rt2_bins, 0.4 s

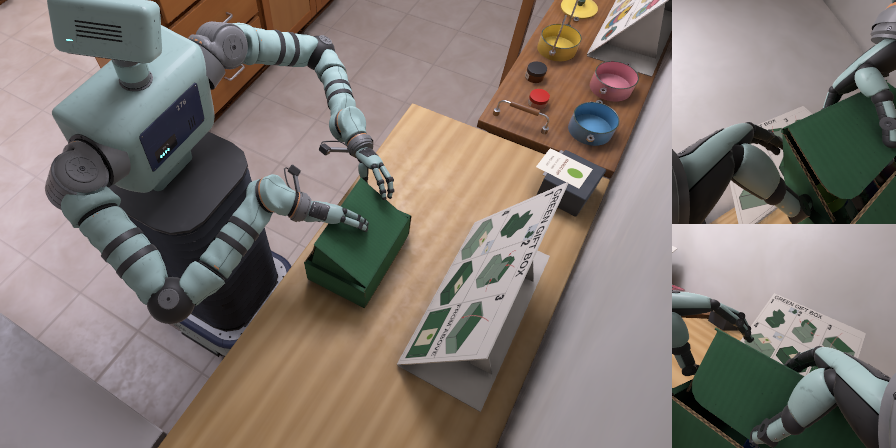R 520 55 121, 29 43 -85, 94 2 34, 75, tips 12 -4 104, 18 82 105, 4 85 104. L 538 152 121, 50 -57 -65, -71 16 -69, 65, tips 12 -2 103, 18 -78 106, 4 -81 105. Base. Camera 877 -507 1130, -31 45 -84, 85 52 -4

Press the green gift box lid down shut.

0 123 128 123 127 130 127 19 128 122 127 128 133 128 129 133 128 128 130 137 128 128 128 1 129 128 128 128 125 127 128 128 128 128 128 128
